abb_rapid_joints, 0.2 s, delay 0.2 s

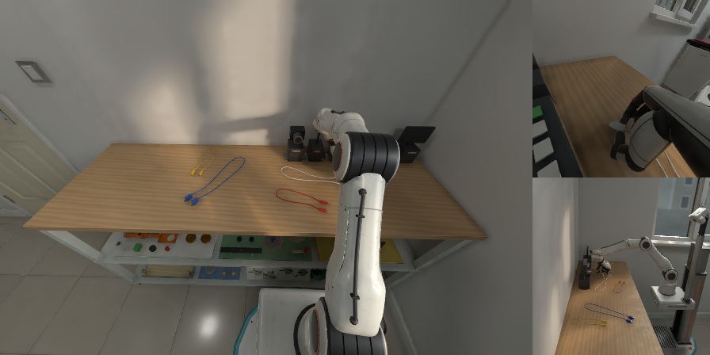R joints 5 38 75 -69 105 126, 659 -224 23, 24 -29 -93, -84 -53 -5, 4, tips 25 48 154, 25 85 156, 9 62 91, -14 58 81, -31 59 73. Torso joints 365. Base. Camera 23 159 614, 71 2 -71, 3 -100 0
MoveAbsJ [5.4,38.2,74.9,-68.6,104.7,125.9], vmax, fine, tool0;
g_MoveTo 3.8;
Set_thumb [24.5,48.3,153.6];
Set_index [25.2,85.3,155.9];
Set_middle [9.4,61.6,90.6];
Set_ring [-13.9,58.4,80.7];
Set_little [-30.9,58.7,72.9];
Set_torso [364.8];
Set_base [0.0,0.0,0.0];

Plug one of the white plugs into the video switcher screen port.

MoveAbsJ [5.4,37.5,75.7,-68.9,103.5,125.2], vmax, fine, tool0;
g_MoveTo 0.0;
Set_thumb [26.0,55.2,151.2];
Set_index [26.5,76.6,152.0];
Set_middle [9.4,63.0,89.4];
Set_ring [-14.5,59.5,79.5];
Set_little [-30.7,59.2,71.8];
Set_base [-0.1,0.1,0.0];
